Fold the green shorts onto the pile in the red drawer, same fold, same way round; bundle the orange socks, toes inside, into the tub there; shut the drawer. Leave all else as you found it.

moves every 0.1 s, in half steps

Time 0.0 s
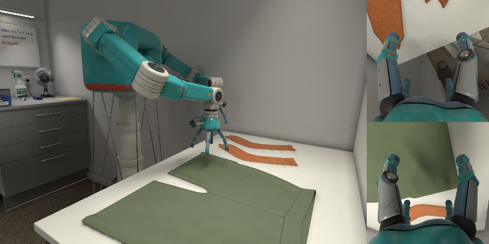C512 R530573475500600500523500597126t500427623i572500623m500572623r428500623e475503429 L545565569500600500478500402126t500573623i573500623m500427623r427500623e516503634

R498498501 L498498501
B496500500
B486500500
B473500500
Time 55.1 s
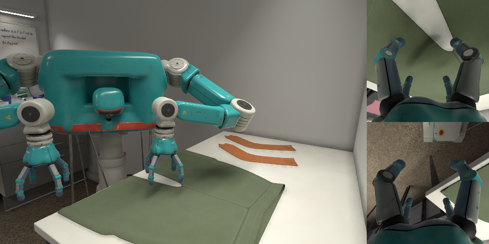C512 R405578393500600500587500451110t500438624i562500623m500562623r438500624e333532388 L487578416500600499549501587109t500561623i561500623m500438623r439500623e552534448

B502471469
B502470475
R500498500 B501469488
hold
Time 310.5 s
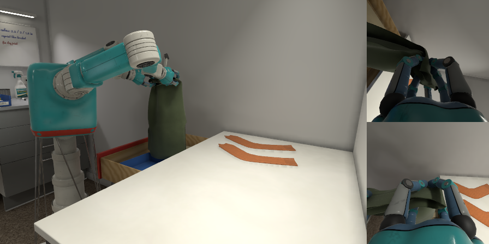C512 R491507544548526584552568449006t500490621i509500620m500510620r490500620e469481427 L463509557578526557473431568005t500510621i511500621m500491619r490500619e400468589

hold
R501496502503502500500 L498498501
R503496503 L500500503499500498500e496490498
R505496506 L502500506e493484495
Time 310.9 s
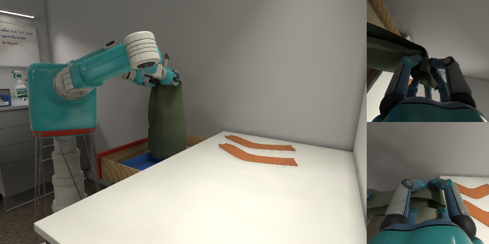C512 R491507544548526584552569449006t500490621i509500620m500510620r490500620e470481428 L463509557578525557473432568005t500510621i511500621m500491619r490500619e400467589

R507496508 L504500507498500501500e493486498
R511500509500500500500 L508500512
R513502512 L510502515500498500500
R517502517 L514504520500498500500
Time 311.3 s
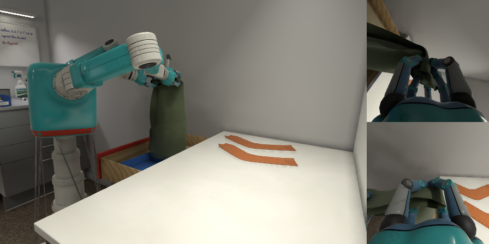C512 R493508546548526584552569449006t500490621i509500620m500510620r490500620e471482430 L465510560578526558472432568005t500510621i511500620m500491619r490500619e399466589

R518504518498502501500 L515504521500498503500
R518504521 L518506524500498503500
R520504523 L518506524498498501500
R522506523 L519506526498498501500
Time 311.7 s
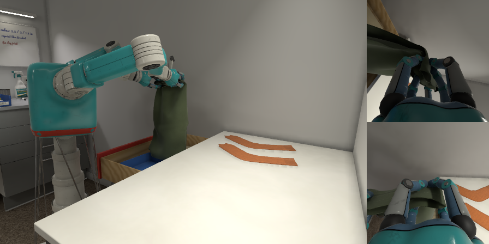C512 R497509551549527583551569448006t500490621i509500620m500510620r490500620e473483435 L469512564576527559472432568005t500510621i511500621m500491619r490500619e400468592

R522506523497502500500 L521506524498496501500
R521508521 L519508526
R520508523498502501500 L518508524498498501500
R520508523498502501500 L518508524500498503500
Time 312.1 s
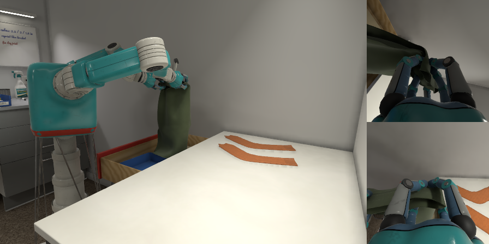C512 R502512556549529582550568446006t500490621i509500620m500510620r490500620e475484440 L474514570575529560471433568005t500510621i511500621m500491619r490500619e400470595

R521506521498502501500 L521508524500498503500
R520508520498502501500 L521510524498498501500
R518508521498502501500 L519510526498498501500
R518510521497504500500 L518510524497498503500
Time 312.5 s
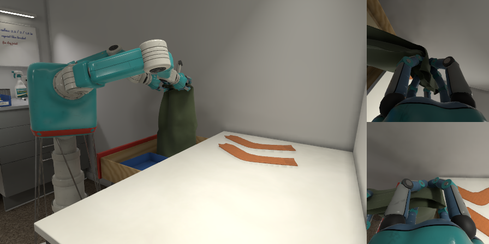C512 R507515561550530581548568445006t500490621i509500620m500510620r490500620e477485446 L479517575573530561471433568005t500510621i511500621m500491619r490500619e401473597

R518510521497504500500 L518508524497498503500
R517510520497502503500 L518510524497498503500
R517512520497502503500 L519510526
R518512521 L519510526498498501500
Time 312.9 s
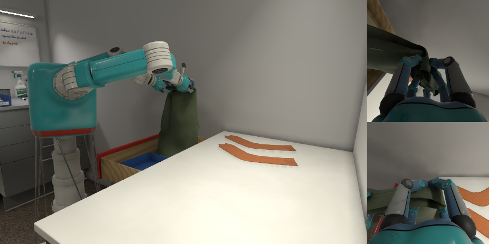C512 R511518566551533579546567442006t500490621i509500620m500510620r490500620e478485452 L484520580572533561471434569005t500510621i511500621m500491619r490500619e402476599

R518514521498504501500 L518512524498498504500
R516512518497504503500 L517512523498498504500
R514510517 L514510520498498501500
R513508515497502500500 L511508516498498501500
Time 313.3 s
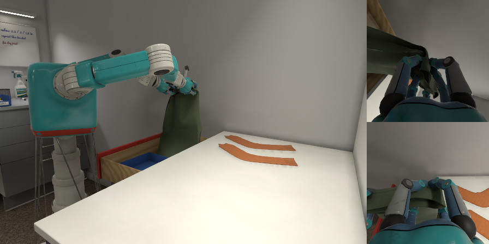C512 R515521570552535578544567440006t500490621i509500620m500510620r490500620e479487458 L488523586570536562472434570005t500510621i511500621m500491619r490500619e403479600

R510510512497502503500 L512506514
R508506509498502501500 L509504511498500501500
R505504506 L505502509498500501500
R503500503 L502500506
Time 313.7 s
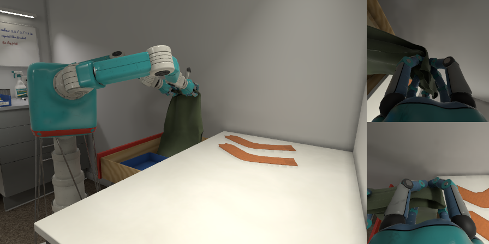C512 R518524573553536576543566439006t500490621i509500620m500510620r490500620e479487461 L490525588569537562472435570005t500510621i511500621m500491619r490500619e403481601

R501498502498502501500 L501498502
L499498498500500500500
R497496500500500500500
hold
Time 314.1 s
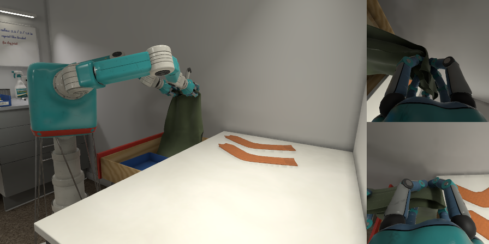C512 R518524573553537576542566438006t500490621i509500620m500510620r490500620e479487462 L491525589569537562472435570005t500510621i511500621m500491619r490500619e403481601

R499496498
hold
R499496498
hold
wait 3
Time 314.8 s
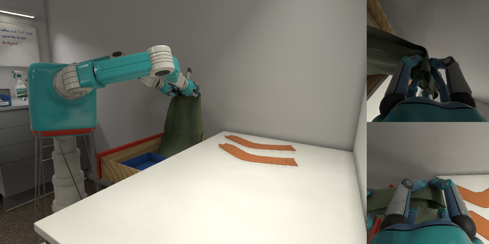C512 R518524573553537576542566438006t500490621i509500620m500510620r490500620e479487462 L491525589569537562472435570005t500510621i511500621m500491619r490500619e403481601

R499498498 L498494501
R500498500499498498500 L501494504
R503498503 L505496506
R504498507498500501500 L507496508498500501500
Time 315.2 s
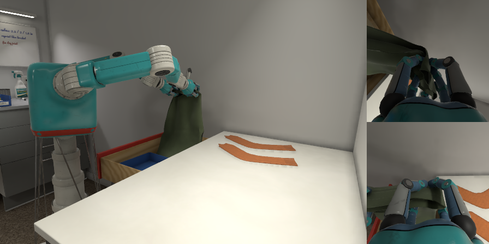C512 R519524573553537576543565438006t500490621i509500620m500510620r490500620e479487462 L492525590569538562472435570005t500510621i511500621m500491619r490500619e403482601

R508500512497502503500 L508496512
R510500512 L511496516498500501500
R510498512497500500500 L514496517498500504500
R513500512498502501500 L514496517
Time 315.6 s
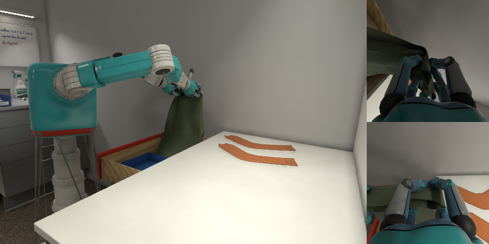C512 R521525576553540575542565436006t500491621i509500620m500510620r490500620e479486466 L495525593568540561474435571005t500510621i511500621m500491619r490500619e403483602

R512500514498502501500 L513496515498500501500
R512502514497502503500 L513496515498500501500
R512498514 L514496517498500501500
R512498511497500503500 L514496517498500501500
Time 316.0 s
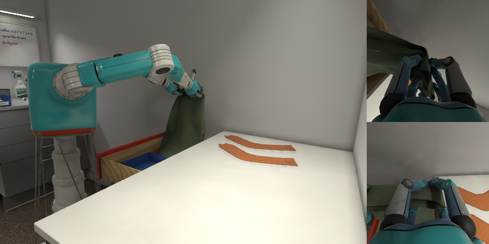C512 R524526580553542574540564435006t500491621i509500620m500510620r490500620e478486471 L499525597567542561475436572005t500510621i511500621m500491619r490500619e404484602

R510500512496500501500 L513496515497500503500
R512500514497502500500 L513496515
R512500514498502501500 L513496515498500501500
R512498511 L513496515498500501500
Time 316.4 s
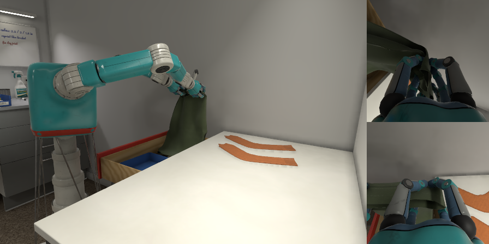C512 R528527583553544572539563433006t500491621i509500620m500510620r490500620e477484476 L502525601567544560476437573005t500509621i511500621m500491619r490500619e404486602

R508498509498500501500 L510496512498500501500
R507498508498502501500 L508496509498500501500
R504498505 L505494506
R501496502498500501500 L503494503
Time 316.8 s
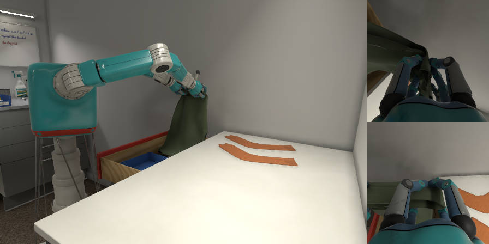C512 R529527584554545571537563432006t500491621i509500620m500510620r490500620e476484480 L504525603566545560476437574005t500509621i511500621m500491619r490500619e405487602

R500496500
hold
hold
hold
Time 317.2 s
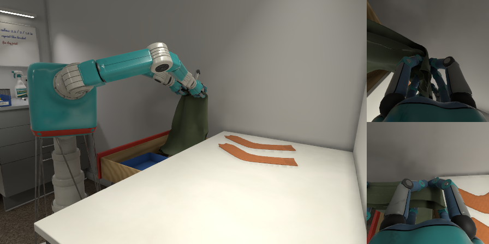C512 R529527584553545571537563432006t500491621i509500620m500510620r490500620e476483480 L504525603566545560476437574005t500509621i511500621m500491619r490500619e405487601

hold
L497496500
hold
hold
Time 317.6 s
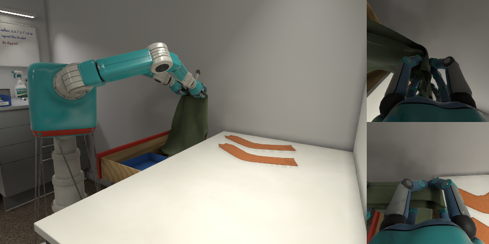C512 R529527584553545571537563432006t500491621i509500620m500510620r490500620e476483480 L504525603566545560476437574005t500510621i511500621m500491619r490500619e405487602

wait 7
R497498500 L500498500
R498500501 L501500502
R502504506502502499500 L504504505
R505506509 L505506509
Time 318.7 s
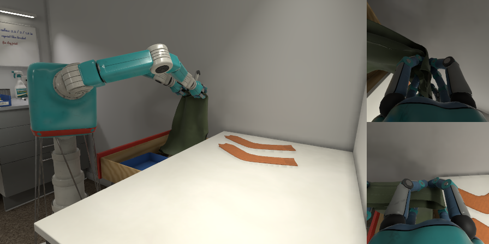C512 R530528585554545571537563432006t500491621i509500620m500510620r490500620e476485481 L505526604566545560476437574005t500510621i511500621m500491619r490500619e405488601

R508510512 L508510512
R510512512 L509512513502500499500
R513516515500500497500e494514526 L512516514503500497500
R514518517503502497500e492514531 L513518515
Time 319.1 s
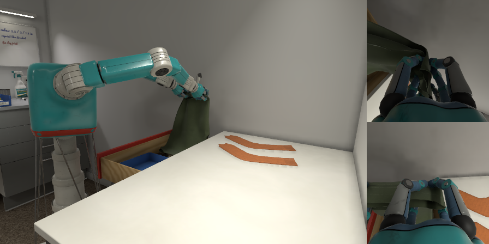C512 R533532589555544571538563432006t500491621i509500620m500510620r490500620e476487486 L508530607567544560476436573005t500510621i511500621m500491619r490500619e406492601

R511520516 L511522516502500499500
R510520515502502499500 L510520515503500497500
R510524512 L509522511
R509522513503502497500 L508522509
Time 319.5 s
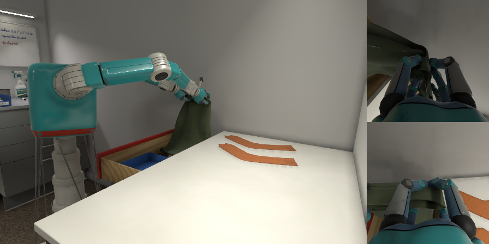C512 R536538592556543571537564433006t500491621i509500620m500510620r490500620e474492491 L511536611567543561475436572005t500510621i511500621m500491619r490500619e407497599

R508524512 L506526510502500496500
R509526511503502497500 L506528510
R509526511505502496500 L506528510503502497500
R509528511505502496500 L507528508505504496500
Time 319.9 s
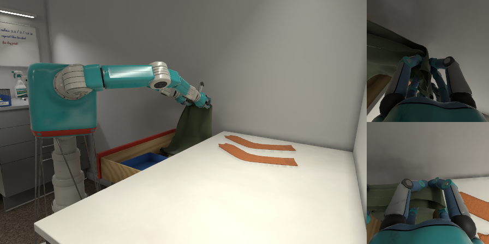C512 R538544595558539572538565434006t500491621i509500620m500510620r490500620e474501495 L513543613569540561474435572005t500510621i511500621m500491619r490500619e408503598

R508528509503502497500 L505528506
R504528507503502497500 L502528506503502497500
R504526505 L501528502
R503528503502502499500 L499528498502502499500
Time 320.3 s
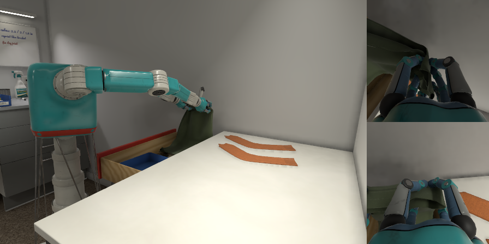C512 R540551597559537572538565435006t500490621i509500620m500510620r490500620e472509498 L514550614570538560475434571005t500510621i511500621m500491619r490500619e408509596

R500524500500504500500 L496524498499502498500
R496522498 L495522497497502500500
R497516497498502501500 L496516495498502501500
R499512496498502501500 L496512495
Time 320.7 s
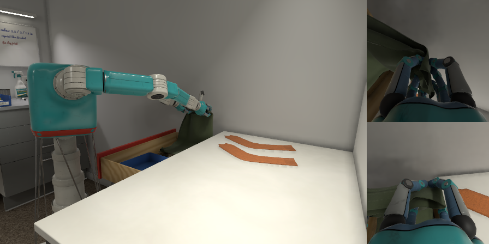C512 R540556596560538570536565433006t500490621i509500620m500510620r490500620e471513500 L513555614571538559476435572005t500510621i511500621m500491619r490500619e408512596

R499506498 L497508497498502501500
R497504497 L496504498
hold
hold
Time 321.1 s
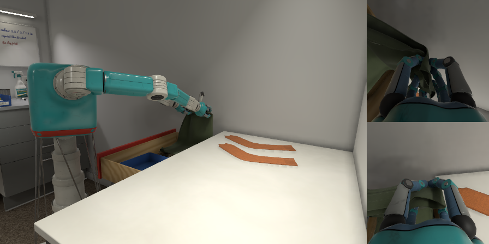C512 R539557596560539570536565433006t500490621i509500620m500510620r490500620e471514500 L513556613571539558477435572005t500510621i511500621m500491619r490500619e408513597

L499496498
hold
hold
hold
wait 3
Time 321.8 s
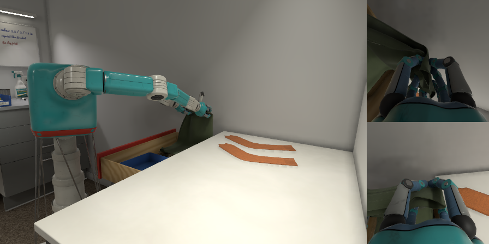C512 R539557596560539570536565433006t500490621i509500620m500510620r490500620e471514500 L513556613571539558477435572005t500510621i511500621m500491619r490500619e408513596

R497498500 L496496495e500492497
R495500497498502501500 L493498492
R492504494 L491504489
R491508489 L491508489501502502500
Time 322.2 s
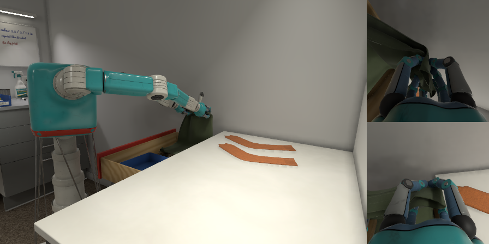C512 R538559595561539569535565432006t500490621i509500620m500510620r490500620e471514499 L512557612571539558477435572005t500510621i511500621m500491619r490500619e408512596

R489514484 L489512484
R487514479498502501500 L486516480498502501500
R485518476 L482520476
R482520473498502501500 L481522474498502501500
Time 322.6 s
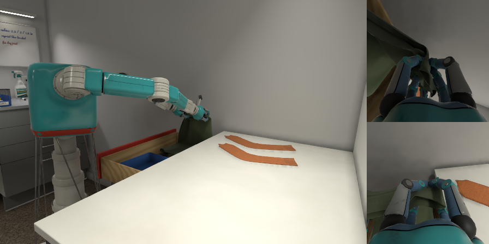C512 R536563591561541568534565431006t500490621i509500620m500510620r490500620e474516493 L509562608572540557479435573005t500510621i511500621m500491619r490500619e407512597

R481520472497504503500 L481522472497504503500
R481520472 L481522472497504503500
R481520474497502503500 L481522474498504504500
R481522472495502504500 L481522472497504505500
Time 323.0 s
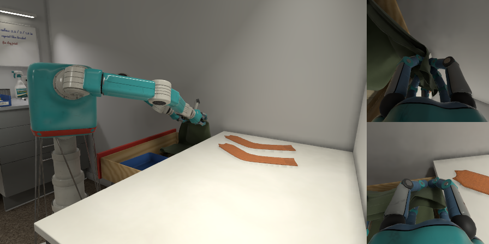C512 R532569585562544566531564429006t500491621i509500620m500510620r490500620e476518487 L506568602572543554483436575005t500509621i511500621m500491619r490500619e407513599

R482520470495504504500 L481520472495504504500
R482522473495504504500 L479522473495504504500
R484524475495502504500 L481524474497504505500
R482524473495500504500 L482524473497504505500
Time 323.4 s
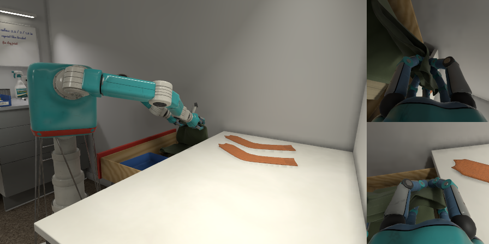C512 R528575579561548563527562426006t500491621i509500620m500510620r490500620e478519482 L502574596572548550487438577005t500509621i511500621m500491619r490500619e407515599

R482524473495502504500 L482526473497502505500
R484524475495502504500 L481524474498502504500e502504490
R485526476495500504500e502518480 L482526476498502504500e501506492
R485524476497500503500e502518480 L484524475495502504500
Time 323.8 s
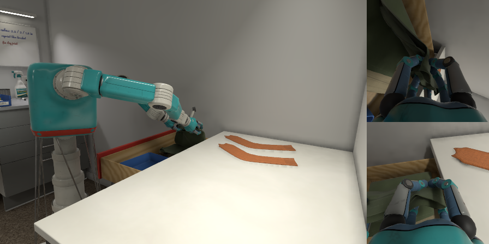C512 R525581574560551561525560424006t500491621i509500620m500510620r490500620e479521477 L498580591571551548491439579005t500509621i511500621m500491619r490500619e407516598

R486524478497500503500 L483524477495502504500
R489520484497500503500 L486520483498500504500
R490516485497500503500 L487518485498500504500
R494512487497502503500 L491512487
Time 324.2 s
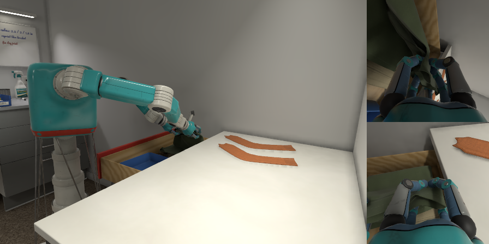C512 R522586570559554560524559423006t500491621i509500620m500510620r490500620e479524475 L496585587570554547493440580005t500509621i511500621m500491619r490500619e407519596

R495508491 L494506490
R496504495 L495502494498500501500
hold
hold
hold
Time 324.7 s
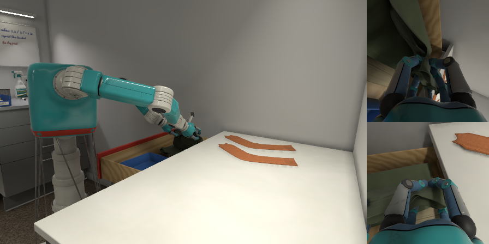C512 R522587570559554559523559423006t500491621i509500620m500510620r490500620e479524474 L496586586570555547493441580005t500509621i511500621m500491619r490500619e407520596

Le497508505
Le492522512
Le489534518
L498496501e487540516
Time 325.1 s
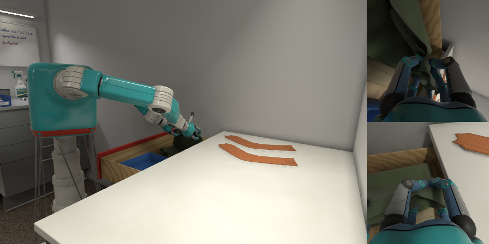C512 R522587570559554559523559423006t500491621i509500620m500510620r490500620e479524474 L495586586569555546493441580005t500509621i511500621m500491619r490500619e405524598

Le485540513
Le484542509
R497498497
R497500497500498503500 L497500500
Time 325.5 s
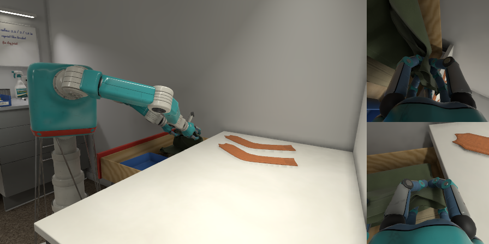C512 R522587570559554559523559423006t500491621i509500620m500510620r490500620e479524474 L495587586569555546493441580005t500509621i511500621m500491619r490500619e403532600

R496504493 L496504495500502500500
R495508491497500503500 L492510491498502501500
R492512488495500504500 L491512487497502503500
R490516485495500504500 L489516484495500504500
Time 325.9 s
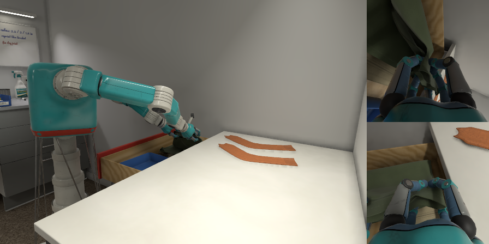C512 R521589568557557559522558422006t500491621i509500620m500510620r490500620e479524473 L495589585569556545495442581005t500509621i511500621m500491619r490500619e402533599

R487520482495502504500 L487520482497500505500
R489522481494502505500 L486522480495502507500
R489522481495500507500 L486522480495502507500
R487522482495500507500 L487522482495500507500
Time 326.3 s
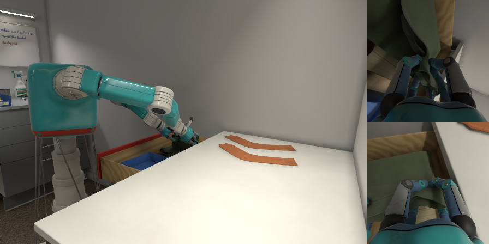C512 R518595564555561557520556420006t500491621i509500620m500510620r490500620e479525472 L492595581567561543498444583005t500509621i511500621m500491619r490500619e402535597

R489522481494500505500 L487522482497500508500
R489522481494500505500 L486520480495500507500
R489522481492500507500 L486520480495500507500
R487520482492500507500 L487522482495500507500
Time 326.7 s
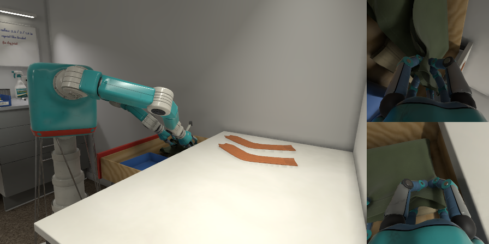C512 R516600560552566553517553417006t500491621i509500620m500510620r490500620e479525471 L489600577563566541501447585005t500509621i511500621m500491619r490500619e401538595

R489520484494500505500 L487522482495500507500
R489522481494500505500 L486522480495500507500
R490520482494500505500 L486522480497500508500
R489520484494500505500 L487520482497498508500
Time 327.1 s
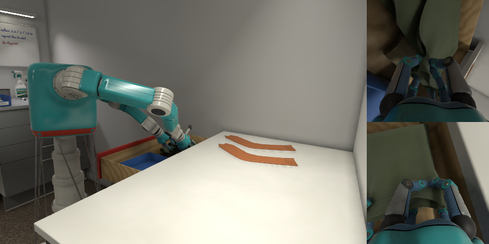C512 R514606556549571550515550415006t500491621i509500620m500510620r490500620e479526470 L487606573559571539503450586005t500509621i511500621m500491619r490500619e401541591

R490518485494500505500 L490516485495498507500
R492512488497498505500 L490512488
R495506494498498504500 L492508491497500503500
R498504494 L495504494m500528477
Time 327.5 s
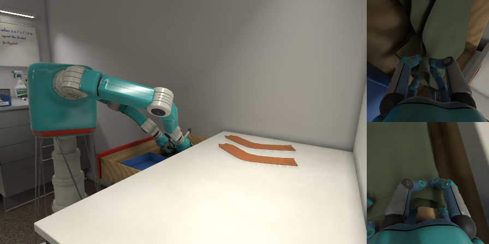C512 R512609554546574549514548413006t500491621i509500620m500510620r490500620e479526470 L485610570557574537504452588005t500509621i511500621m500491619r490500619e400542589

R497500497 L497500497
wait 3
Rt500520485i471500477m500472478r528500477 Lt500481486i472500477m500527479r527500480
Rt500511492i482500488m500482489r518500488 Lt500489493i481500488m500517490r517500490
Rt500499500i499500499m500499500r502500499 Lt500502500i498500499m500501500r501500500
Rt500492502i508500503m500507503r493500503 Lt500508502i506500502m500492503r493500503
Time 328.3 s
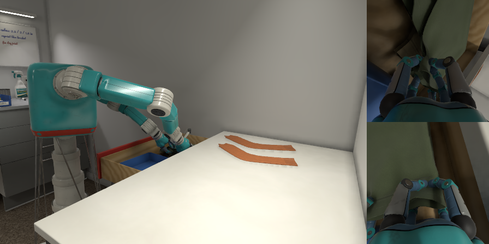C512 R512610554546574549514548413008t500489621i510500621m500510621r489500621e479526470 L485610570556574537504453588007t500510621i512500621m500490620r489500620e400542588

Rt500492502i509500503m500508503r492500503 Lt500509502i507500502m500491503r492500503
R499496498498500501500t500493502i508500502m500508502r492500502 Lt500508503i507500502m500492503r492500503
Rt500494501i508500501m500508501r491500501 Lt500506501i507500501m500492502r493500502
Rt500497500i504500500m500504500r495500500 L496496498t500503500i504500500m500496500r496500500
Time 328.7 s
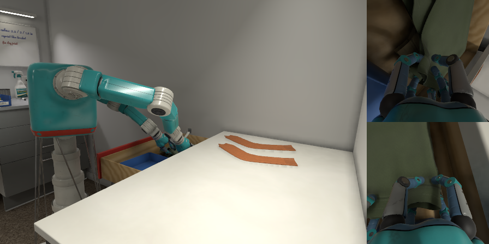C512 R512610553546575548514547413025t500481623i519500623m500519623r480500623e479526470 L485610570556574537504453588025t500520624i519500623m500481624r481500623e400542588

R496498498r498500500 Li502500500m500499500r498500500
Rr501500500
Rt500497500i503500500m500503500r498500500 Lt500503500i503500500m500498500r497500500
R497496500r498500500
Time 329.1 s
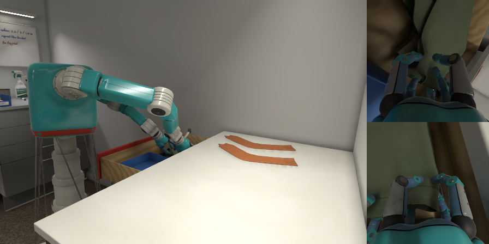C512 R512610553546575548514547413030t500478623i522500623m500522623r478500623e479526470 L485610570556574537504453588030t500522623i522500623m500478624r478500623e400542589

R496494498t500494500i505500500m500505500r495500500 L497496497t500505500i505500500m500494499r494500500
R496494495t500496500m500504500 L493494495i504500500
R493494492t500495500i505500500m500505500r495500500 L492492494t500505500i505500500m500495500r495500500
R491494489 L489492493
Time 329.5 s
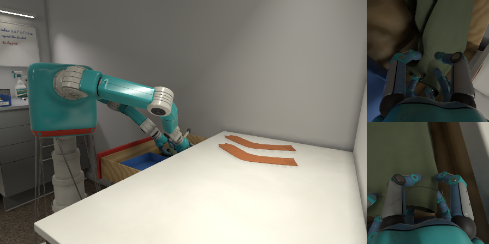C512 R510609552546575548514547413041t500472623i527500623m500527623r473500623e479525469 L484609569556574537505453588041t500527623i527500623m500473623r473500623e400542590

R490490488t500497500i503500500m500503500r497500500 L485492492t500503500i503500500m500497500r497500500
R485488486i502500500m500502500 L482490489i502500500
R481486484t500498500i502500500m500503500r498500500 L481488487t500502500i503500500m500497500r497500500
R480486480i502500500m500502500 L477484485i502500500m500498500r498500500
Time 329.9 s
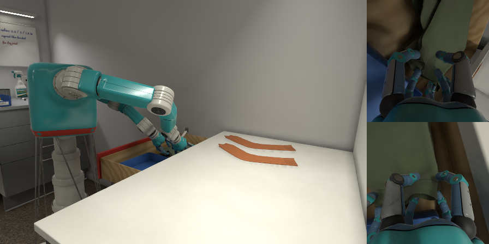C512 R507607549546575548514547413046t500470623i530500623m500530623r470500623e480524466 L480608567556574537505452588046t500530623i530500623m500470623r470500623e400542592

R480484480t500498500i502500500m500502500r498500500 L474482485t500502500i502500500m500498500r498500500
R480480480i502500500 L474480485
R479474481m500501500 L473476487i501500500
R479468481 L472468489
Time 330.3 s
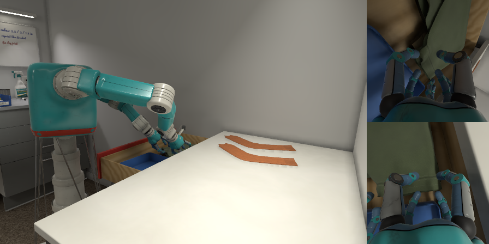C512 R503603545546575548514547413049t500468623i532500623m500531623r469500624e480521460 L474603564556574537505452588049t500531623i531500623m500469623r469500623e400541595

R477460485e502486475 L471460493
R477454488e503476476 L468454493
R477448488 L468446496
R479438494 L467440502
